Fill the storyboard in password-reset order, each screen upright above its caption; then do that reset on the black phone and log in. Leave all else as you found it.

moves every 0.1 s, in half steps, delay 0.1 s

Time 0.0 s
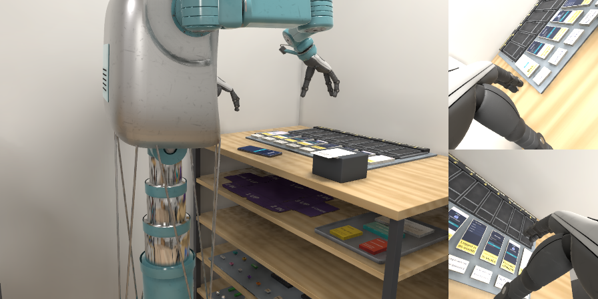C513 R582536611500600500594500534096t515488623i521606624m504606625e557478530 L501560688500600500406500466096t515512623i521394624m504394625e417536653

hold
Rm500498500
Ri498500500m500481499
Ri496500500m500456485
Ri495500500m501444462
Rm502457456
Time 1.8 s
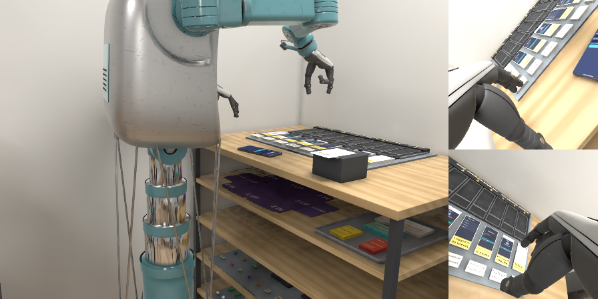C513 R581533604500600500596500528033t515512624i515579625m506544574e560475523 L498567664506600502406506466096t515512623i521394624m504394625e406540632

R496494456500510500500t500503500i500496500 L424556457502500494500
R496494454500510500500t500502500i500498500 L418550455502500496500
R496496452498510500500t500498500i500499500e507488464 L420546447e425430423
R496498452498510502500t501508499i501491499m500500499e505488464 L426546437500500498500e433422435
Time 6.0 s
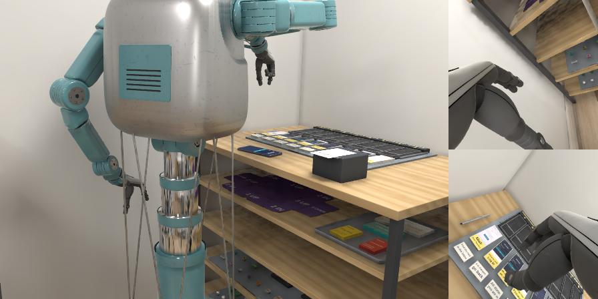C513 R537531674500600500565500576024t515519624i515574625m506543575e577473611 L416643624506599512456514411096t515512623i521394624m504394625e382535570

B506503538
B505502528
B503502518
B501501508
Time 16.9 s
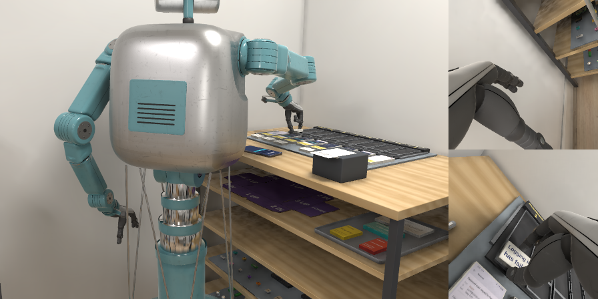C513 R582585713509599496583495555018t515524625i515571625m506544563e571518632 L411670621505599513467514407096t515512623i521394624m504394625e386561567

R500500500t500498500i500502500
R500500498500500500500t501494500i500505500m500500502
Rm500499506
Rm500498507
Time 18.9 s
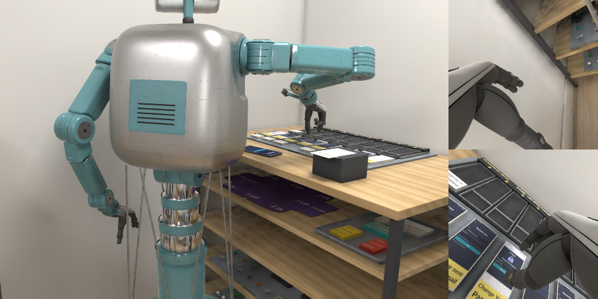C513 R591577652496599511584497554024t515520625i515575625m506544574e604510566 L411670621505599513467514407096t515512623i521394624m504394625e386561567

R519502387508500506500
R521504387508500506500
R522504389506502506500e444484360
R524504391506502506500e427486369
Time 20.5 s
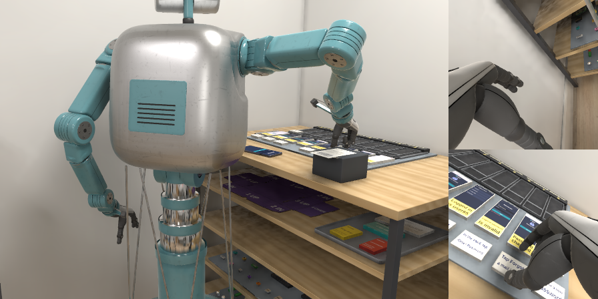C513 R599581595485596524584500554024t515520625i515574625m506544574e571498509 L411670621505599513467514407096t515512623i521394624m504394625e386561567

R500528498500504500500
R500530498500504500500
R500524500t500503500i500498500
R498516500t500505500i500495500
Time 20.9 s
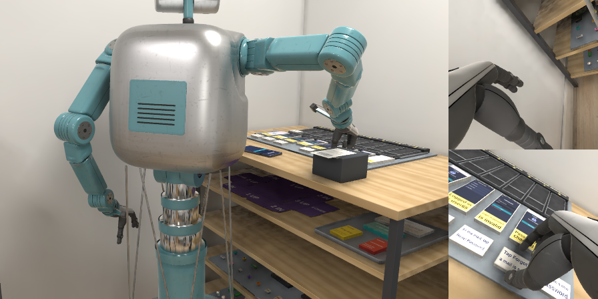C513 R599586595486596524585500552024t515520625i515574625m506544574e571504509 L411670621505599513467514407096t515512623i521394624m504394625e386561567

R500508500t500505500
Rt500505500i500495500
Rt500501500i500499500
Rt500505499i500496499m500500499
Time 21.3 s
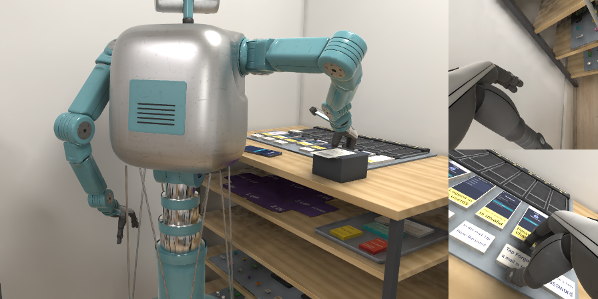C513 R599587595485596524585500552019t516523625i515570625m506544574e572504509 L410670621505599513467514407096t515512623i521394624m504394625e386561567

Rt500509498i501493498m500500497
Rt500512497i501491498
Rm500500497
Ri501491498m500500497
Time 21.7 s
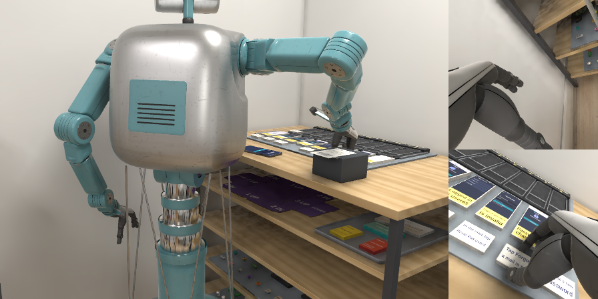C513 R599588595485596524585500552017t516524624i516569625m506544571e572504509 L410670621505599513467514407096t515512623i521394624m504394625e386561567

R500492502t500509498i501492498m500500497
R500476504t500510498i501490498m500500497
R499462522t500507499i500493499m500500497
R498460550t500504500i500496500m500500497
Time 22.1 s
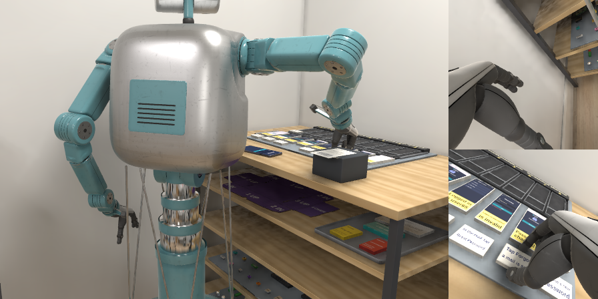C513 R599583596486596524585500552016t515525624i515569625m506544568e572502509 L411670621505599513467514407096t515512623i521394624m504394625e386561567

R497468580498500498500
R494476600498500496500i501496499
R492484610498500494500
R492488612498498494500m500500501
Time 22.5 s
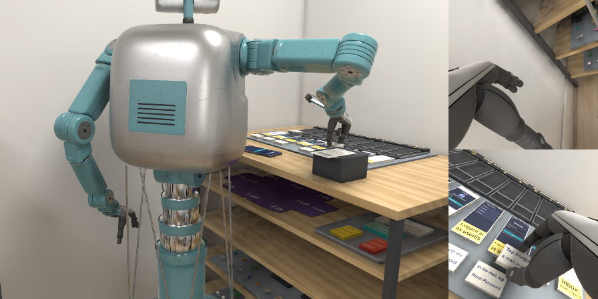C513 R598578615488597523585499552017t515524625i515569625m506544566e587506523 L411670621505599513467514407096t515512623i521394624m504394625e386561567

R491492614498498494500t501505499
R491494614500500494500
R491496614500500494500
R492496612498498494500
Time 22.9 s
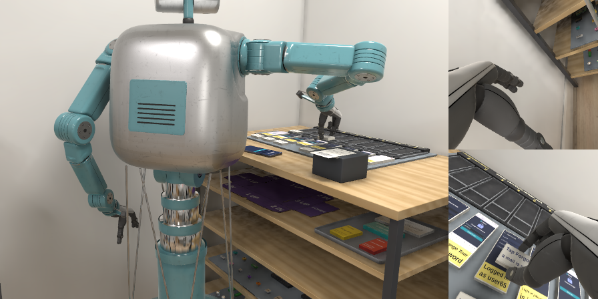C513 R596577639491597522585496553017t515524625i515570625m506544567e600509548 L411670621505599513467514407096t515512623i521394624m504394625e386561567

R492498612498498494500
R492498612498498494500e513496631
R491498614498500494500
R493498614498500492500t500505499i500494499
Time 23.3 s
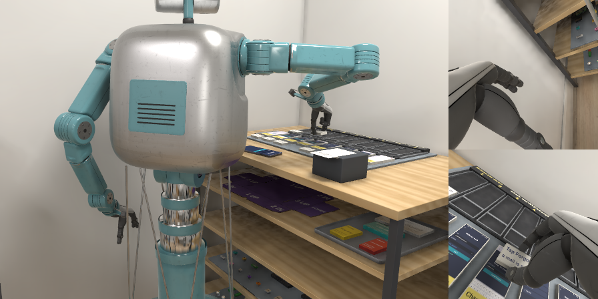C513 R594576663495598520584493554017t515524625i515570625m506544567e604508575 L411670621505599513467514407096t515512623i521394624m504394625e386561567

R492504612498498494500t500506499i500493499m500501499
R492504612500498494500t501508498i501492498m500501498
R492506608500498494500t501509498i502491498e468504603
R492512600t501510498i502490498m500500498e464504591
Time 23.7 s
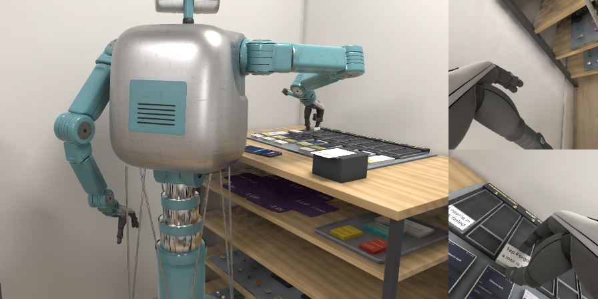C513 R593577686499598519583490555017t516525624i515569625m506545565e599509598 L411670621505599513467514407096t515512623i521394624m504394625e386561567

R497518578500500498500m500500498
R498530550
R499528524
R500516508t500508498i500492498
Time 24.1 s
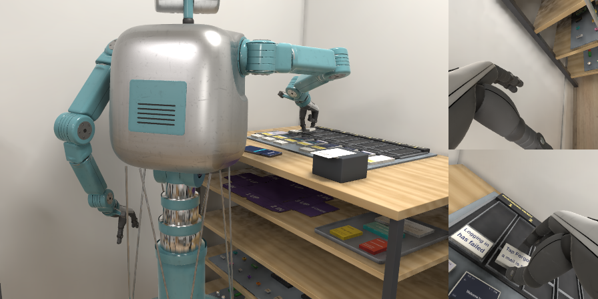C513 R592582698500598518583490555017t516525624i516569625m506545563e593512609 L411670621505599513467514407096t515512623i521394624m504394625e386561567

Rt500505499i500495499
Rt500504499i500496499m500500501
Rm500500502
Rm500500503
hold
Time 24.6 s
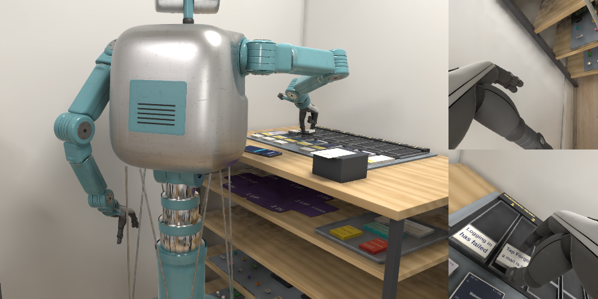C513 R592583698500598519583490555018t515524624i515569625m506545564e593513610 L411670621505599513467514407096t515512623i521394624m504394625e386561567

R500506498500500498500
R500514498502498496500
R500516500504498496500
hold
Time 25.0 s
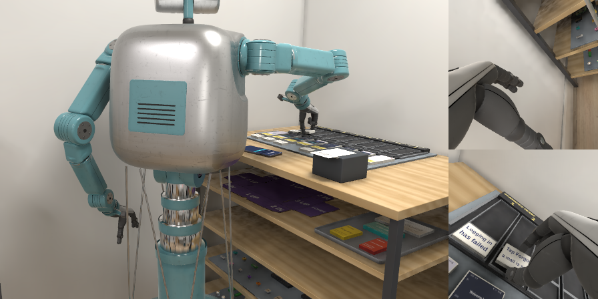C513 R592584698502598520582488555018t515524624i515569625m506545566e593514609 L411670621505599513467514407096t515512623i521394624m504394625e386561567

R498502502
R492502502
R492502502500500506500t500502500i500498500
R498502502497500514500t500499500i500499500
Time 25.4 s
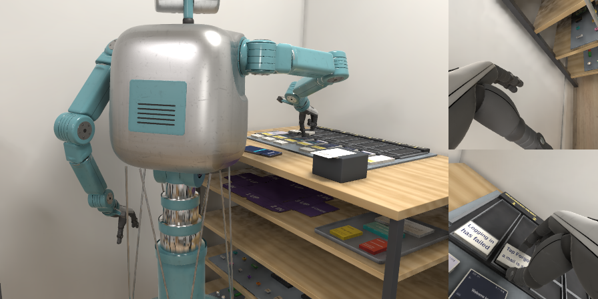C513 R591585698502598520582487555018t515524624i515569625m506545566e593514610 L411670621505599513467514407096t515512623i521394624m504394625e386561567

R504502502497500516500i500501500
R502500502t500498500i500501500
Rt500498500i500502500
Rt500497500i500503500
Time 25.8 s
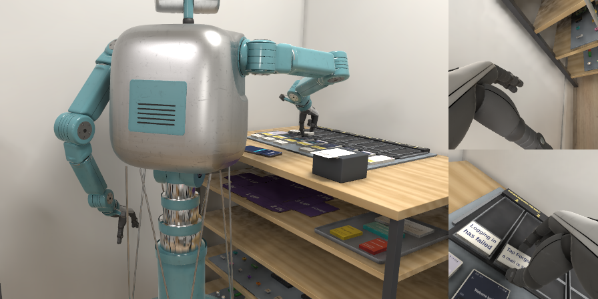C513 R591585698494598519583495555020t515522624i515571625m506545566e593514609 L411670621505599513467514407096t515512623i521394624m504394625e386561567

Rt500495500i500504500m500499503
Ri500504500m500499505
Rm500500506
R500496500m500500505
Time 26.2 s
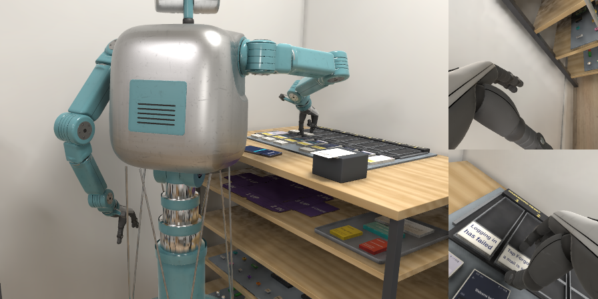C513 R591585698494598519583494555026t515518624i515575625m506544570e593514609 L411670621505599513467514407096t515512623i521394624m504394625e386561567

R496480498
R488464498498502500500t501502500i501499500m500500502e502476500
R464460497496502500500t501506499i501495499m499500500
R434468493492504498500t500502500i500498500m500500501
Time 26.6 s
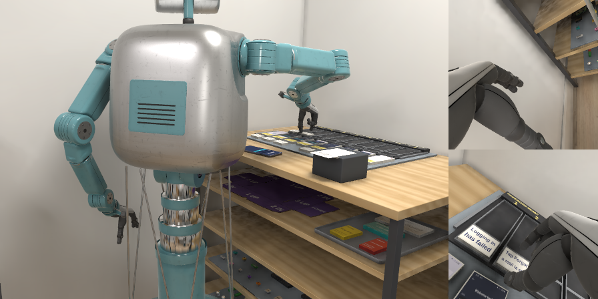C513 R589580698494598519584495555026t515518624i515576625m506544574e593511609 L411670621505599513467514407096t515512623i521394624m504394625e386561567

R412480490490504498500t500503500i500497500m500499500
R400488490488504498500t500498501i500501501m500500501e470490545
R396496488488504498500i500501500e462492553
R394502488488504496500t500498500e456496554
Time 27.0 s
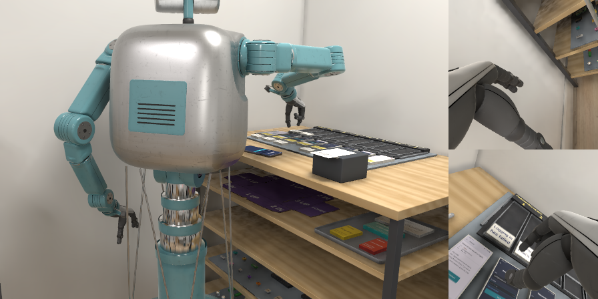C513 R571576696496599512585497553023t515520624i515573626m506543574e588509618 L411670621505599513467514407096t515512623i521394624m504394625e386561567

R396504490488504498500e450502556
R396506490488504498500e446504556
R404508490490504498500e444508552
R416510491492502498500e446510544
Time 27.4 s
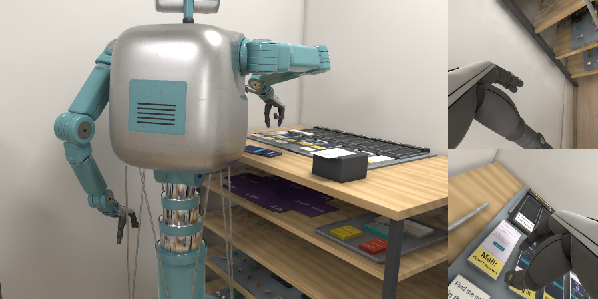C513 R549577693499600504586499550025t515519624i515574625m506544575e576510629 L411670621505599513467514407096t515512623i521394624m504394625e386561567

R440516494494502498500
R460520494
R480516497498500500500
hold
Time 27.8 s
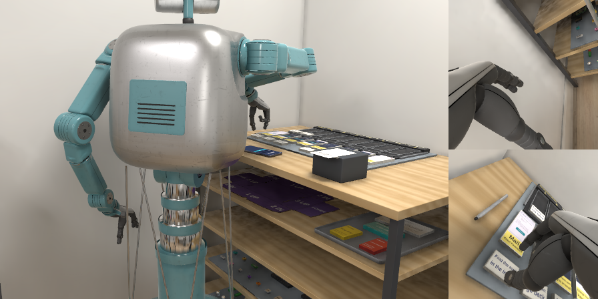C513 R538581691500600501587499549025t515519624i515574625m506544575e570512634 L411670621505599513467514407096t515512623i521394624m504394625e386561567

hold
hold
R500514502
R498528504
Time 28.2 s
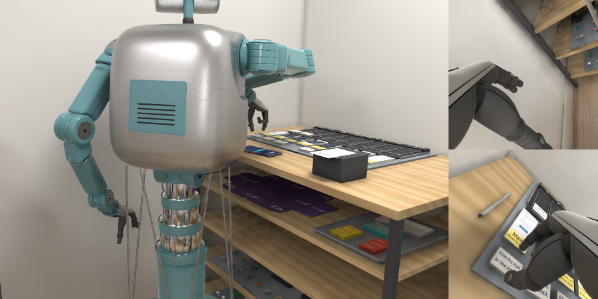C513 R538582691500600501587500549025t515519624i515574625m506544575e570513634 L411670621505599513467514407096t515512623i521394624m504394625e386561567

R498532502
R498526502t500503500i500498500
R500516500t500505500i500496500
R500508500t500505500
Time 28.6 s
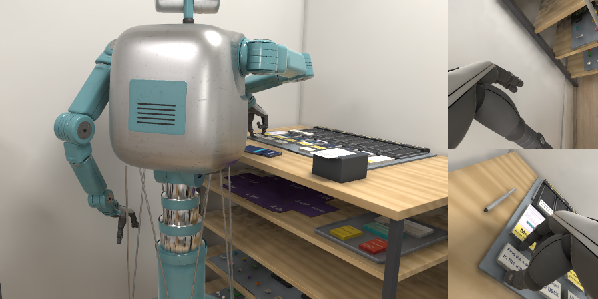C513 R537587692500600500587500549022t515521624i516573625m506544575e568516634 L411670621505599513467514407096t515512623i521394624m504394625e386561567

Rt500505500i500496500
Rt500504500i500496500
Rt500499500i499500500
Rt500503499i500497499m500500499
Rt501507498i501493498m500500497
Rt501511498i501490498
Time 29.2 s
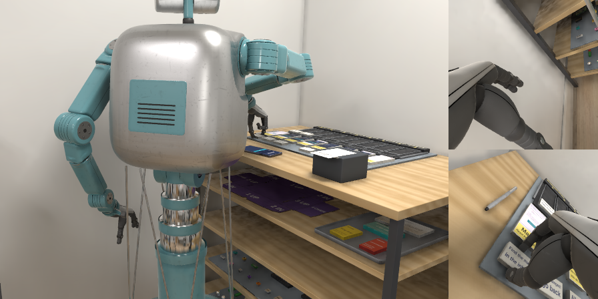C513 R537588692500600500587500549017t515524624i515570625m506544574e568516634 L411670621505599513467514407096t515512623i521394624m504394625e386561567

Rm500500497
R502492500m500500497
R502476500m500500497
R518460497t500509498i501490498m500500497
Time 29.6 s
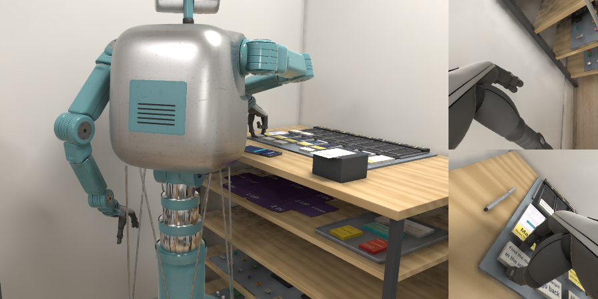C513 R538585692500600500587500549016t515525624i515570625m506544570e569515634 L411670621505599513467514407096t515512623i521394624m504394625e386561567

R542456494498498498500m500500497e533464481
R570462491498498496500e545464470
R590474490498498494500m500500497e552472460
R603484488496498492500
